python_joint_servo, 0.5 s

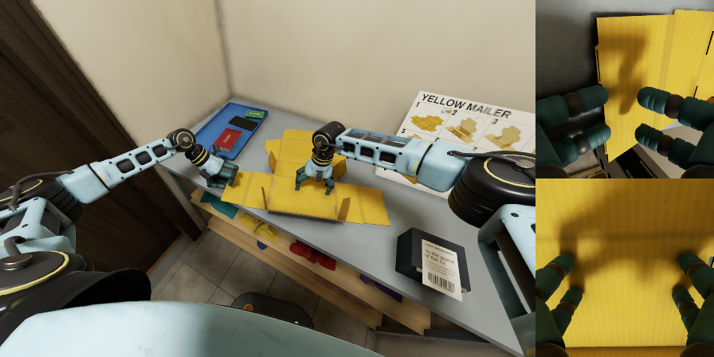R joints 90 14 -109 71 -83 72 -38, 530 -48 836, 0 1 -100, 6 -100 -1, 91, tips 18 -52 131, 19 55 131, -19 55 131, -19 -51 131. L joints 45 63 -57 94 -77 68 -69, 473 240 833, 4 -57 -82, 6 -82 57, 20, tips 19 17 109, 19 -20 110, -19 -20 111, -19 17 109. Torso joints 667. Base. Head 14 52. Camera 124 21 1360, 60 14 -79, 23 -97 0
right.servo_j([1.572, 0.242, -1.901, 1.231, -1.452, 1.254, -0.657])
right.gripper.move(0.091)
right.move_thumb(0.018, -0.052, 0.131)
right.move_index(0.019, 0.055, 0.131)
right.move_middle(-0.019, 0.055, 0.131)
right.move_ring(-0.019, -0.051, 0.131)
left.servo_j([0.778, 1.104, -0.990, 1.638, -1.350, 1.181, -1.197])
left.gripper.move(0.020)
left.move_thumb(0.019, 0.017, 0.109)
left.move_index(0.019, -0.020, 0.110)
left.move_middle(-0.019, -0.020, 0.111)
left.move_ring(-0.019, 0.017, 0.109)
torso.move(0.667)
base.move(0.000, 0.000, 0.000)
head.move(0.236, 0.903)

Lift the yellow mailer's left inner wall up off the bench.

right.servo_j([1.559, 0.229, -1.907, 1.212, -1.453, 1.253, -0.662])
right.gripper.move(0.089)
right.move_thumb(0.018, -0.053, 0.131)
right.move_index(0.019, 0.052, 0.131)
right.move_middle(-0.019, 0.052, 0.131)
right.move_ring(-0.019, -0.052, 0.131)
left.servo_j([0.775, 1.108, -0.933, 1.655, -1.220, 1.185, -1.223])
left.gripper.move(0.013)
left.move_index(0.019, -0.012, 0.108)
left.move_middle(-0.019, -0.016, 0.109)
